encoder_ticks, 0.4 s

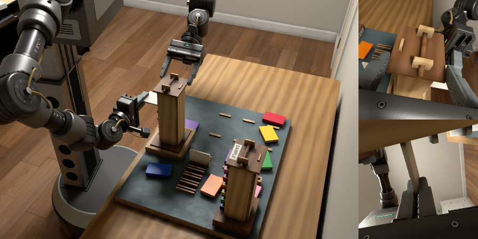R joints 57 80 -119 117 26 43 -42, 338 -273 1017, 27 96 0, 0 0 -100, 4. L joints 87 -1 -101 89 -18 8 -98, 439 -251 1089, -17 -87 -47, -98 19 0, 81. Torso joints 816. Base. Camera 653 -1228 1756, -16 75 -64, 98 21 0
2701,2959,689,3384,2343,2537,1573,4,3035,2040,894,3063,1848,2142,934,81,816,0,0,2048

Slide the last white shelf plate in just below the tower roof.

2715,2927,729,3318,2351,2555,1644,0,3035,2040,894,3064,1848,2142,934,71,816,0,0,2048
